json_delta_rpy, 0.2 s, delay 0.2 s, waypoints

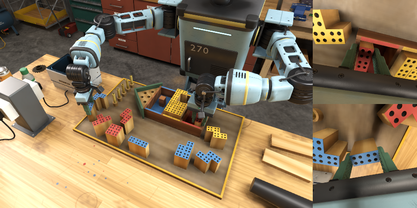R 558 -420 85, -1 0 -100, 91 42 0, 54. L 414 74 90, -1 0 -100, 1 -100 0, 35. Base. Camera 1028 187 800, -63 -33 -71, -45 89 -2

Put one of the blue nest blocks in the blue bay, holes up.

{"right": {"position": {"x": 0.0, "y": 0.0, "z": 6.0}, "rotation": {"roll": -0.2, "pitch": -0.3, "yaw": 0.7}, "grip": 0.39}, "left": {"position": {"x": 0.0, "y": 0.0, "z": 6.0}, "rotation": {"roll": -0.6, "pitch": -0.4, "yaw": -0.3}, "grip": 0.29}, "base": {"forward": -0.2, "left": -0.4, "turn_left": 0.0}}
